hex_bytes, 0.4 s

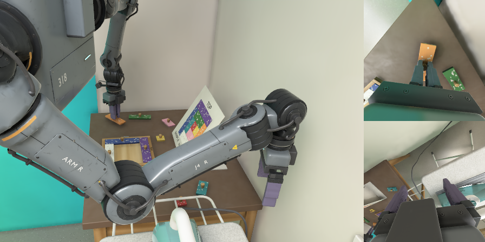R 231 508 602, 0 100 0, -10 0 -100, 94. L -271 746 1342, 0 100 0, 64 0 77, 12. Base. Camera 782, 3 49 87, 100 -6 0

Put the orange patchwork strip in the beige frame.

8008008008008008000005566546418188205A9FF4800800800
